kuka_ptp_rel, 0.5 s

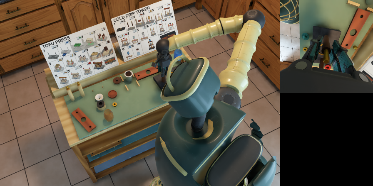R joints 108 74 54 125 83 73 165, 559 -385 147, 1 -1 -100, 92 -40 1, 33. Torso joints 726. Base. Camera -193 465 1627, 42 -36 -83, -71 -70 -6

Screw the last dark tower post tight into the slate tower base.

PTP_REL {A1 2.00, A2 0.14, A3 -2.24, A4 0.18, A5 0.17, A6 -1.19, A7 -47.11}
